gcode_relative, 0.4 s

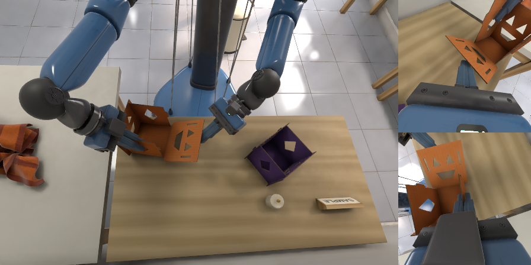R 570 -130 91, 0 61 -79, 100 0 0, 6. L 507 33 55, 58 -58 -57, -71 -70 0, 0. Base. Camera 730 13 620, -39 1 -92, -16 98 8

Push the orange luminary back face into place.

T1 G91 G1 X0.3 Y10.5 Z-6.7 A-7.1 B0.0 C0.3 S0.0
T2 G91 G1 X0.1 Y-27.0 Z32.2
